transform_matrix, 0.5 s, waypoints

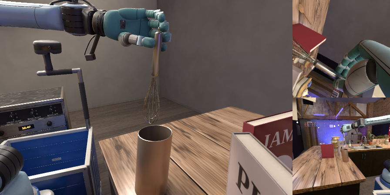R 488 520 412, 94 25 -24, -28 96 -7, 13, tips 17 39 148, 25 70 149, 5 71 149, -16 66 145, -33 68 130. Camera 863 393 399, -93 24 -27, 27 96 -5
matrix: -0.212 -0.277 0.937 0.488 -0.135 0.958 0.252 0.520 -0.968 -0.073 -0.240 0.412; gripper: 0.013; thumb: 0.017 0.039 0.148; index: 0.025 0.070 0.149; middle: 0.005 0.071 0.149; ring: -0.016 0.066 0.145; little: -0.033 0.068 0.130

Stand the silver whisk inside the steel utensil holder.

matrix: -0.218 -0.277 0.936 0.489 -0.135 0.958 0.252 0.524 -0.967 -0.071 -0.246 0.361; gripper: 0.000; thumb: 0.017 0.048 0.146; index: 0.025 0.065 0.147; middle: 0.005 0.069 0.149; ring: -0.015 0.064 0.145
